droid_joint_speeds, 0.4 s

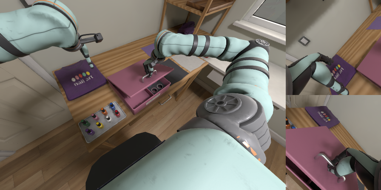R joints 48 87 -39 130 101 -89 75, 399 -287 207, -26 -4 -96, 95 14 -27, 0, tips 12 37 103, 18 42 105, 3 38 102. L joints 101 34 -70 97 92 -103 117, 525 -39 314, 4 -8 -100, -100 2 -4, 81, tips 13 7 104, 18 -86 105, 3 -87 105. Torso joints 258. Base. Head -32 52. Camera 113 -41 591, 43 -32 -84, -52 -85 6

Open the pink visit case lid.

[0.36, -0.13, -0.11, -0.25, 0.41, -0.38, 0.04, 1.00, 0.000, 0.000, 0.000, 0.000, 0.000, 0.000, 0.000, 0.000, 0.000, -0.34, 0.21, 0.12, 0.53, -0.71, 0.40, 0.24, 0.12, 0.000, -0.013, 0.002, 0.000, 0.012, 0.001, 0.000, 0.010, 0.000, 0.000, 0.000, 0.000, 0.000, 0.00, 0.00]
